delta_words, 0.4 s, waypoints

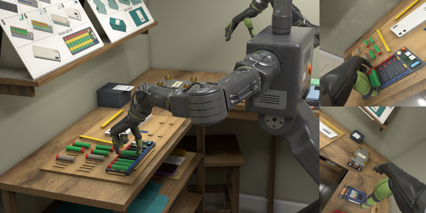R 331 454 2021, 0 100 0, -90 0 43, 96, tips 15 -12 123, 21 106 124, 4 106 125, -13 107 122, -28 104 102. L -123 670 1406, 8 100 -3, 93 -9 -35, 40, tips 15 -9 124, 15 -84 125, 7 -45 63, -10 -43 56, -22 -41 51. Base. Camera 721, -1 35 94, 100 3 0

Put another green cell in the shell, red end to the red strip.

R left 1 L left 2 down 6 away 1 tipaway 1 tipleft 3 close 15t501487499i501514499m500500500r500500500l501501501 B500500500
